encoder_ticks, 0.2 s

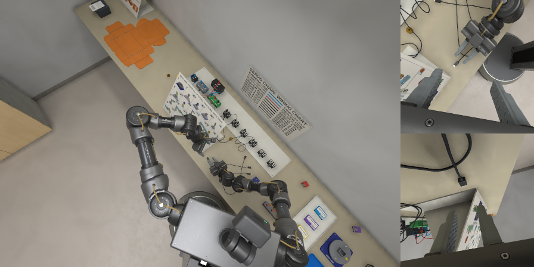R joints 48 4 -123 77 21 -33 -110, 439 128 852, 49 66 -57, -80 59 0, 30. L joints 92 47 -106 122 -55 2 69, 432 192 1096, -3 -39 -92, -100 7 0, 73. Torso joints 928. Base. Camera 103 175 2284, 32 6 -94, 36 -93 6
2599,2093,646,2929,2285,1676,793,30,3093,2577,845,3433,1418,2067,2837,73,928,0,0,2048

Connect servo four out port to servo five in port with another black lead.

2605,2099,647,2948,2285,1668,790,30,3093,2577,845,3433,1418,2067,2837,73,928,0,0,2048
